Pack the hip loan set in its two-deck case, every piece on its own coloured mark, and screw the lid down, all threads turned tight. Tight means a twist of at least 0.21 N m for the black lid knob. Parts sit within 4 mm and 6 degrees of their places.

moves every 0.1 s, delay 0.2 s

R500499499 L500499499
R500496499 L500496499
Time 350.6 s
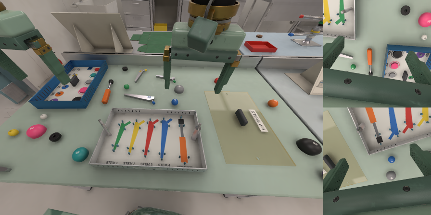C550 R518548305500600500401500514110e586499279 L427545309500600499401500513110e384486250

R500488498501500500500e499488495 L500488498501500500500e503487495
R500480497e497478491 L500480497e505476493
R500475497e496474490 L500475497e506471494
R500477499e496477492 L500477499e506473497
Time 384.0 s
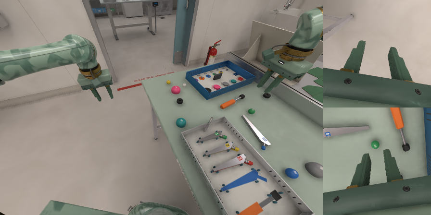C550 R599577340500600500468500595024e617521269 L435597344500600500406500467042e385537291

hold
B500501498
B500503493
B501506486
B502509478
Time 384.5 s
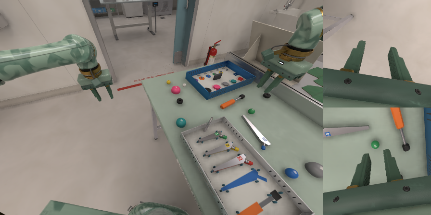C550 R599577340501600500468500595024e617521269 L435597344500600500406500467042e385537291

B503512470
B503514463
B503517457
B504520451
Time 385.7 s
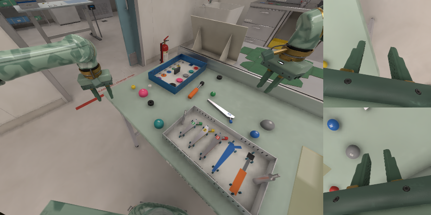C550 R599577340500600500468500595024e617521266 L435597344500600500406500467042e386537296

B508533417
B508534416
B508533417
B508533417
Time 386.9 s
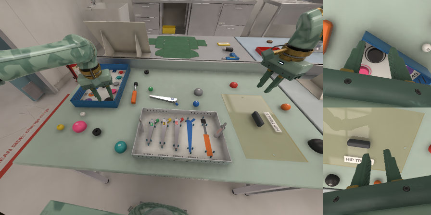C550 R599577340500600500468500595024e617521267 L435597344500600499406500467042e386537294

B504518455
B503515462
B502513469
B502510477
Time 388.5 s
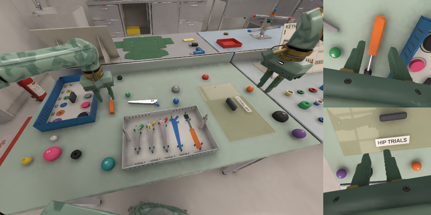C550 R599577340501600500468500595024e617521269 L435602345500600499405500468042e386540293

L500524499
L500517499
L500510499
L500505500
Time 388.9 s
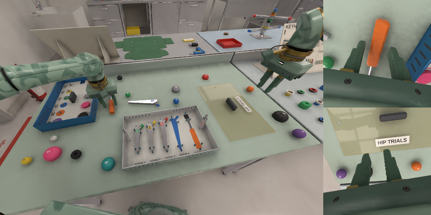C550 R599577340501600500468500595024e617521269 L435613346500600500405500468042e387545293

L500502500
hold
hold
hold
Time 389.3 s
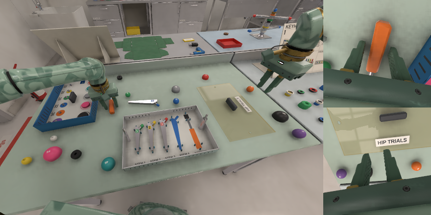C550 R599577340501600500468500595024e617521269 L435615346500600500405500468042e387545293

hold
hold
L500498499
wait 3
L499500499500500500460
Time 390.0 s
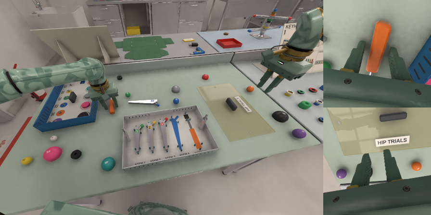C550 R599577340501600500468500595024e617521269 L435615346500600500405500468042e387545293

L499500499500500500460
L500499500500500500460
L500499500500500500490
L505491498500500500490
L513478493500501500490
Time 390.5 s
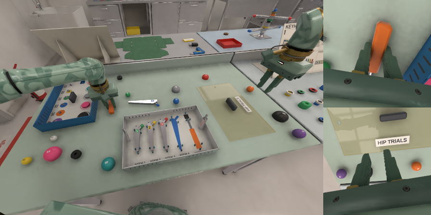C550 R599577340501600500468500595024e617521269 L435615345500600500405500468021e387545293

L526467488
L540465482500501500500
L550473478500502500500
L557487475499503500500
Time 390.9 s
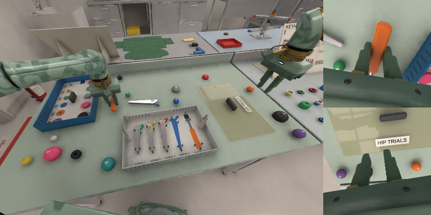C550 R599577340501600500468500595024e617521269 L446603341500600500405500469021e390540296

L560496474
L560499473500502500500
L560499473500502499500
L560499473500502499500
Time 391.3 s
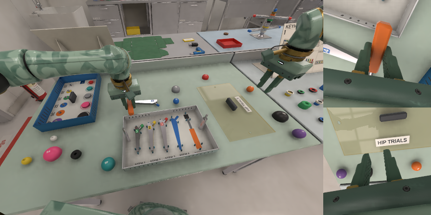C550 R599577340501600500468500595024e617521269 L471600330499600500404499472021e404536305

L560499474500503499500
L560499474
L560499474500502499500
L560499473500502500500
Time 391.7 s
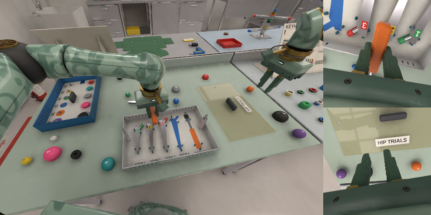C550 R599577340501600500468500595024e617521269 L500600318500600500403499476021e426534312

L560499473500502500500
L560500474500502499500e559503495
L552505478500502499500e550509492
L538512484500502499500
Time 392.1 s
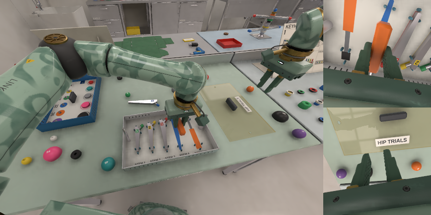C550 R599577340501600500468500595024e616521269 L523600308499600499402499478021e452533312

L523513490
L509507496
L501501500501500499500
hold
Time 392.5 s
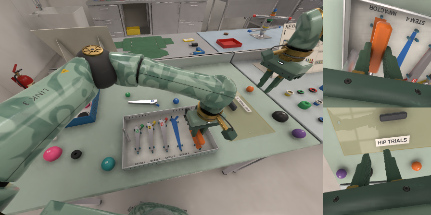C550 R599577340501600500468500595024e616521269 L534605303500600499402499480021e463537310

hold
L500505502
L499512504501499500500
L499513503
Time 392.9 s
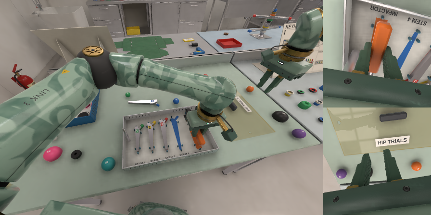C550 R599577340501600500468500595024e617521269 L534607304500600500402500480021e463538310

L500511501
L500510499
L500509499
L500506500
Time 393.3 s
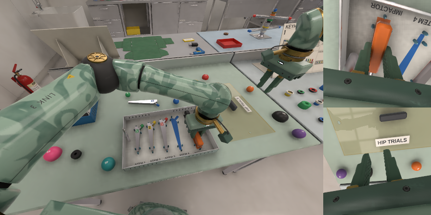C550 R599577340501600500468500595024e617521269 L534612305500600501402500479021e463542310

L500504500
hold
hold
hold
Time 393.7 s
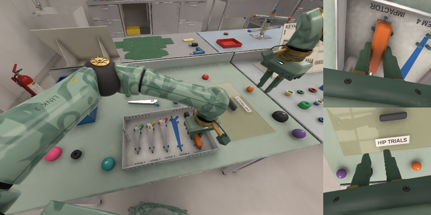C550 R599577340501600500468500595024e617521269 L534614305500600501402500479021e464543310

L499499499500500500520
hold
hold
hold
L499491501
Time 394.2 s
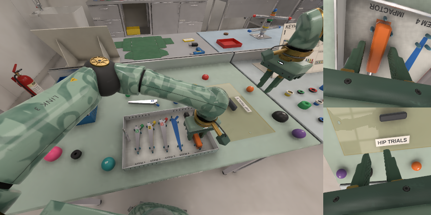C550 R599577340501600500468500595024e617521269 L534614305500600500402500479041e463543310

L498475502500502500500
L494460505500506500500
L488451509500510500500
L481455515500516500500
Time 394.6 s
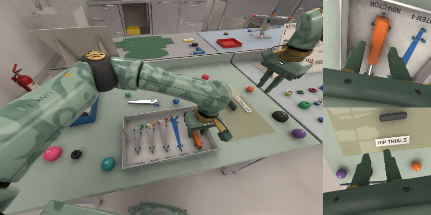C550 R599577340500600500468500595024e616521269 L532601306500600501401500485041e461537310

L473470523500524500500e471494506
L466487529500530501500e466509507
L462501532500533501500e465518506
L462508533500534501500e465523503
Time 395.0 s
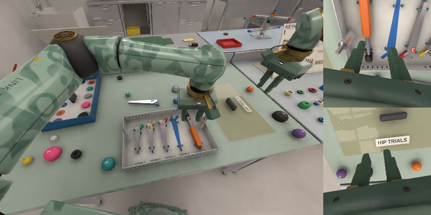C550 R599577340500600500468500595024e617521269 L522590315501600501401500516041e449533313

L462510533500534500500
L461511533500534500500
L461511533501534501500
L462510533501534501500
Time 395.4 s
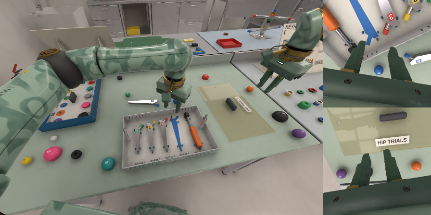C550 R599577340500600500468500595024e617521269 L503595331501600500426501567041e434543313

L462510533501534501500
L462510533501534501500
L462510533501534500500
L466511529500530500500
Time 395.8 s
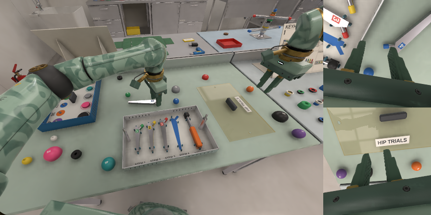C550 R599577340500600500468500595024e617521269 L487600346500600500469500595041e425551311

L474514522501523501500
L485511513501514501500
L494505505501506500500
hold
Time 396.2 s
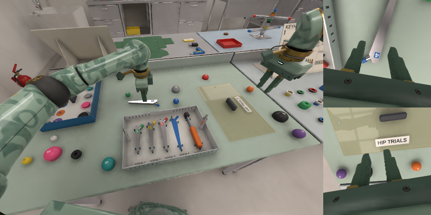C550 R599577340501600500468500595024e617521269 L477605354500600500498500600041e421557309

hold
hold
hold
hold
L502499499
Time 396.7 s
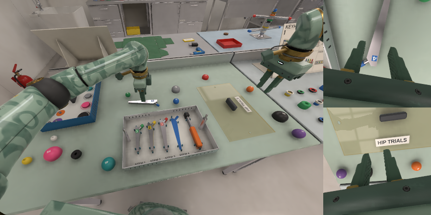C550 R599577340501600500468500595024e617521269 L477605354500600500498500600041e421557309

hold
hold
hold
L499511500e502511498
L499522499
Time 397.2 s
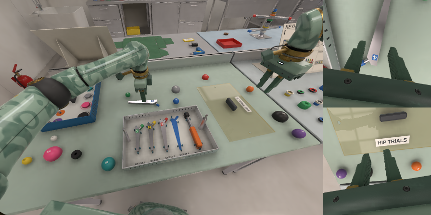C550 R599577340501600500468500595024e617521269 L477605354500600500498500600041e421557309

L500522499
L500515500500501500500
L500510499
L500506499500500500500
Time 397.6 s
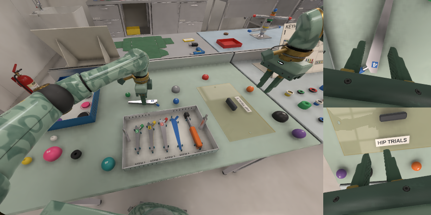C550 R599577340501600500468500595024e617521269 L477613354500600500498500600041e422563308

hold
hold
hold
hold
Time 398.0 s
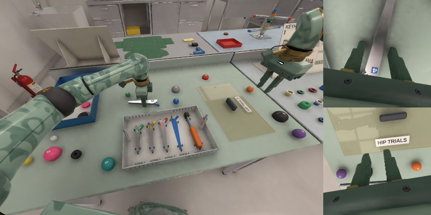C550 R599577340501600500468500595024e617521269 L477615354500600500498500600041e422564307

hold
L499500500
hold
hold
hold
L500499499500500500460
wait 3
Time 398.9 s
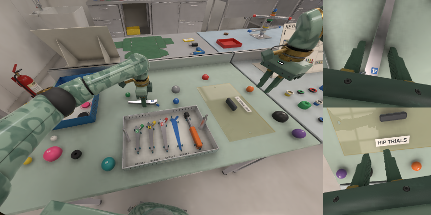C550 R599577340501600500468500595024e617521269 L477615354500600500498500600020e422564307

L502493497500497500500
L506482492500492500500
L512473485500484500500
L518470479500476500500
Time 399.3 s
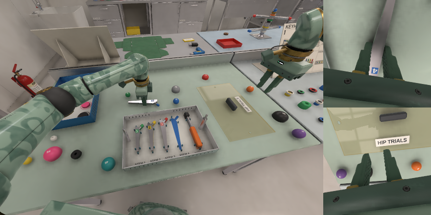C550 R599577340501600500468500595024e617521269 L478613353500600500495500600020e422562308

L523474474500471500500
L525481472499469500500
L526488471499468500500
L526494471499467499500
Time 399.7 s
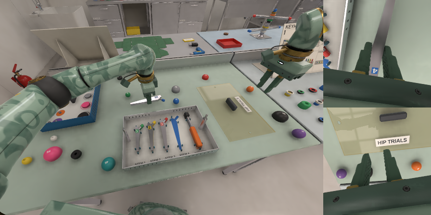C550 R599577340501600500468500595024e617521269 L486603344499600501459499591020e423553310

L526498471499466499500
L527499471499467500500
L527499470500467500500
L526498470500466500500e519490503
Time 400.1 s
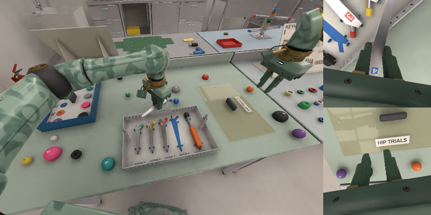C550 R599577340501600500468500595024e617521269 L497601332500600500420500560020e429547312

L526499470499466499500
L526500471499467499500
L523505474500471500500
L517512481500479500500
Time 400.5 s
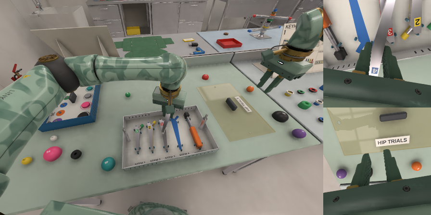C550 R599577340501600500468500595024e617521269 L509601319500600499401500514020e438542313

L510513489500487499500
L503506496
L500500498500499500500
hold
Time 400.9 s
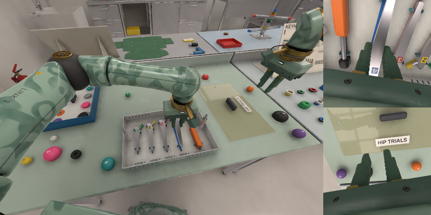C550 R599577340501600500468500595024e617521269 L515605312500600500401500487020e443542313

L500499500
L499503501
L499509502
L499512502
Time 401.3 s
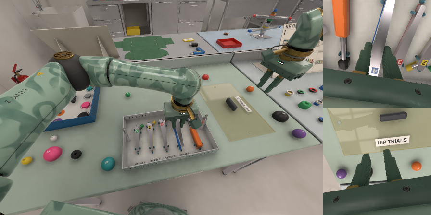C550 R599577340501600500468500595024e617521269 L515605312500600500401500487020e443542313

L500512500
L500511499
L500509499
L500507500
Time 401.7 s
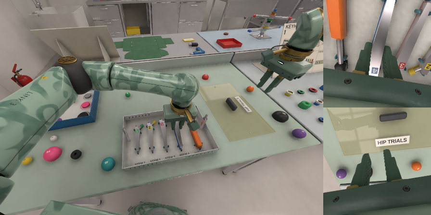C550 R599577340501600500468500595024e617521269 L515611313500600500401500487020e443546313

L500505500
L500502499
hold
hold
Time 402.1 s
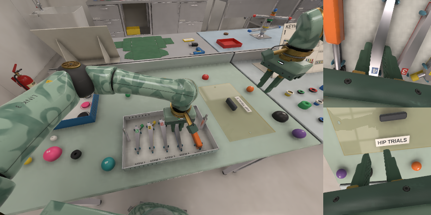C550 R599577340501600500468500595024e617521269 L515614313500600500401500487020e444548313

L499501499500500500513
hold
hold
L500499500
L497491501500502500500
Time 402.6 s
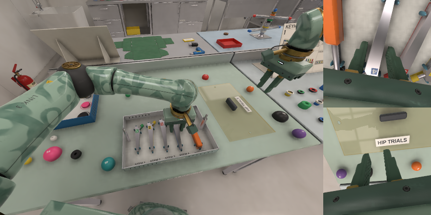C550 R599577340501600500468500595024e617521269 L515614313500600500401500487033e444548313

L491475503500506500500
L477469507500515500500e476486501
L459475513501526500500e459495499
L447484518500534500500e449502495
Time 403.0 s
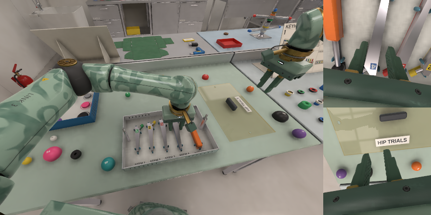C550 R599577340500600500468500595024e616521269 L510606315500600500400500498033e438544313

L442489520500537501500e446505491
L442492519500537501500e449507487
L442494519500537501500e451509483
L441495519500538501500
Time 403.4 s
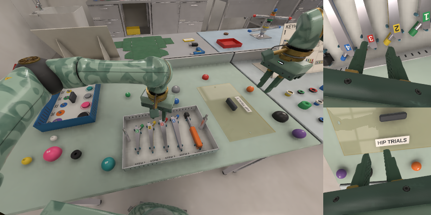C550 R599577340500600500468500595024e617521269 L487600323500600500412500548033e416545309

L441496520500538501500
L441497520500538501500
L441497519501538501500
L441497519501538501500
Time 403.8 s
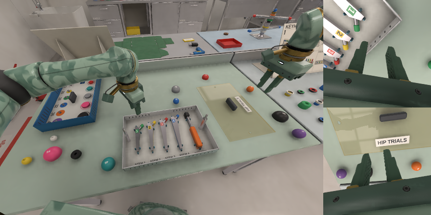C550 R599577340500600500468500595024e617521269 L465599330500600500446500584033e397549300

L441497520500538501500
L441498520500538501500
L442499520501537501500
L442499520501537501500
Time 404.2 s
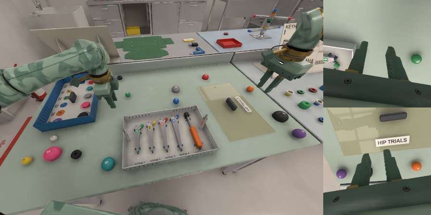C550 R599577340500600500468500595024e617521269 L440597339500600500500500600033e385551290

L442498519501537501500
L442498520501538500500
L442499520501538501500
L442499520501538501500
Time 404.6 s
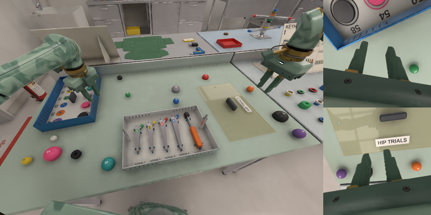C550 R599577340501600500468500595024e617521269 L412597348501600500559500581033e380552284

L442498520501538501500
L449501517501533501500
L461507513501526501500
L476508508501517501500
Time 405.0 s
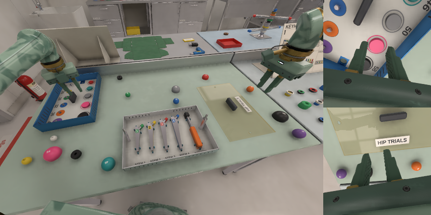C550 R599577340501600500468500595024e617521269 L390596355501600500590499544033e381554285

L490504504
hold
L501500500500500501500
hold
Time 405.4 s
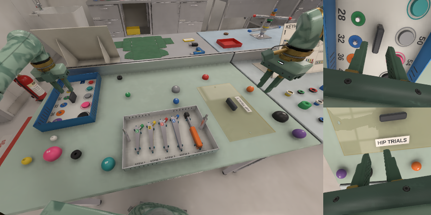C550 R599577340501600500468500595024e617521269 L381599358500600500597499525033e383555286

hold
hold
L501517500
L501534499
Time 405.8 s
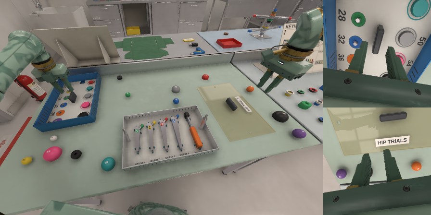C550 R599577340501600500468500595024e617521269 L381599358500600500597500525033e383555287

L501533499
L500519500
L500509500
L500505499
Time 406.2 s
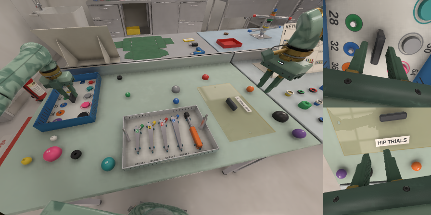C550 R599577340501600500468500595024e617521269 L382610358500600500597500525033e384560286

L500503499
hold
hold
hold
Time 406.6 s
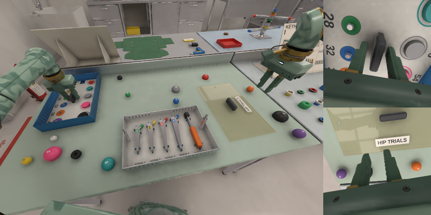C550 R599577340501600500468500595024e617521269 L382613358500600500597500525033e384560286

L500499500500500500467
hold
hold
hold
L502492498500499499500
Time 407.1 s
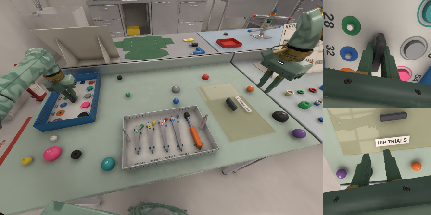C550 R599577340501600500468500595024e617521269 L381613358500600500597500525013e384560286

L507479496500497499500
L517469492501493500500
L533467485501489500500
L543470480500486499500
